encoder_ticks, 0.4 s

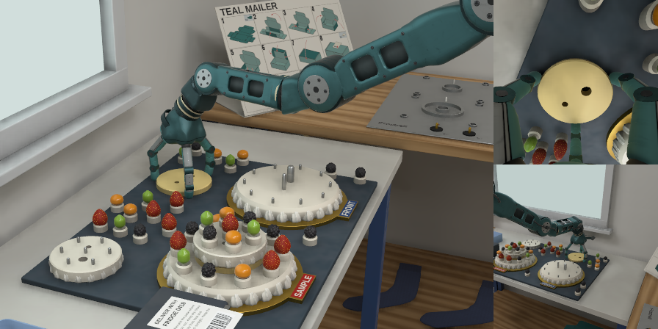R joints 0 50 39 15 -51 156, 694 26 27, 0 0 -100, -95 -32 0, 115, tips 0 -67 153, 57 33 153, -56 33 153. Torso joints 704. Base. Camera -253 1100 684, 54 -74 -40, -81 -59 1
2044,2622,2486,2220,1463,3824,115,0,-67,153,57,33,153,-56,33,153,704,0,0,2048

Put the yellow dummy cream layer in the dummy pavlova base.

2049,2584,2606,2217,1381,3830,98,0,-51,153,36,21,152,-36,21,152,704,0,0,2048
